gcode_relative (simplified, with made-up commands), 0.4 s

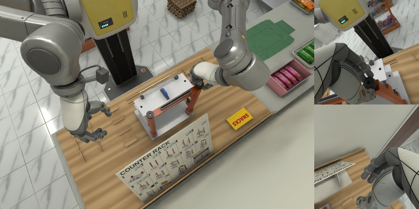R 632 -253 1244, 2 33 -94, 53 -80 -27, 37, tips 14 24 134, 26 77 136, 7 78 135, -11 43 71. L 645 113 1132, 0 0 -100, 97 24 0, 22, tips 15 -29 134, 26 -68 136, 7 -67 136, -11 -47 60. Base. Camera 832 -191 1701, -33 19 -92, 54 84 -2

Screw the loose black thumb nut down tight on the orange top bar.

T2 G91 G1 X-0.3 Y0.9 Z-0.3 A0.0 B-0.3 C33.5 S29.5
T2 M100 (thumb) -1.3 4.7 0.2
T2 M100 (index) 0.2 -5.6 0.2
T2 M100 (middle) 0.0 -5.2 0.2
